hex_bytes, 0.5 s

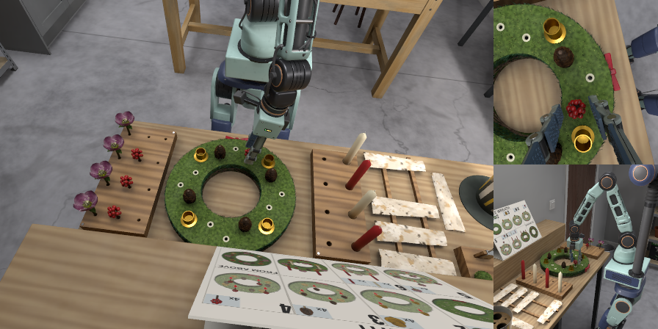R 59 659 486, -20 98 1, 7 0 100, 46. Base. Camera 716, 6 83 55, 100 -7 0

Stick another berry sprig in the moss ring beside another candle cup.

B897A069F7F4807806AB0800800800
